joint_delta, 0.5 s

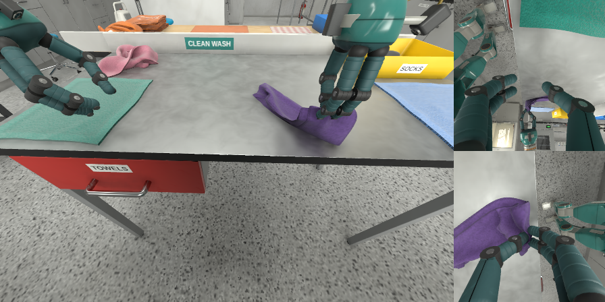R joints 105 65 -114 110 107 -60 -111, 386 -226 885, -15 2 -99, -96 24 15, 0, tips 0 -10 146, 12 5 147, -12 4 148. L joints 77 65 -80 89 125 -60 -165, 469 162 903, -12 -57 -82, 98 -21 0, 41, tips 0 29 146, 12 -28 147, -12 -28 147. Torso joints 483. Base. Head -10 48. Camera 186 -14 1037, 66 -12 -74, -17 -98 0

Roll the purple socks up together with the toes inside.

R460446538339619370249500t500513495i500491496m500489495 L501501500501500500500501t500499500i500500500m500499499
